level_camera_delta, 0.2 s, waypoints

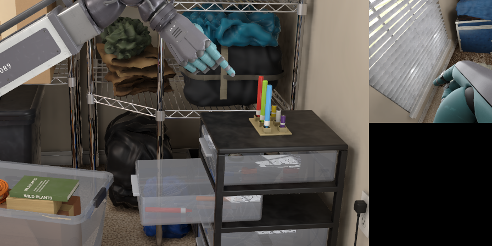R 84 307 1257, 69 59 43, 32 28 -90, 65, tips 15 -10 122, 16 103 119, 6 37 89, -9 32 84, -20 34 77. Camera 1295, 1 34 94, 100 -2 0

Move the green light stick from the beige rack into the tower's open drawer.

R500500500500500500499t500500500i500500500m501499497r500499494l502498494
